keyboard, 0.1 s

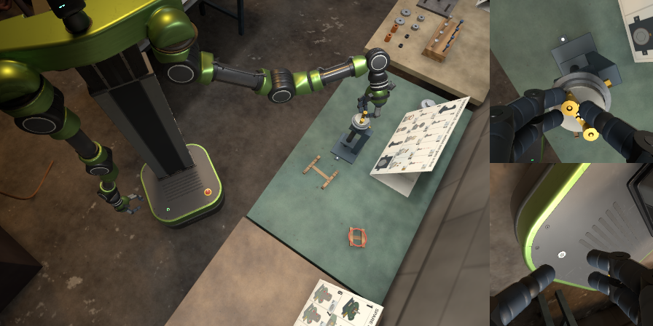R -644 1638 464, 47 84 26, 22 -40 89, 29, tips 0 -24 145, 12 23 147, -12 23 146. L 475 1018 668, 0 100 -1, 43 -1 -90, 12, tips 0 15 145, 12 -14 147, -12 -14 146. Base. Camera 2042, -2 92 40, 100 2 0

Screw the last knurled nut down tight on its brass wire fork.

R> x1 L> d1 q9 index 0 -2 0
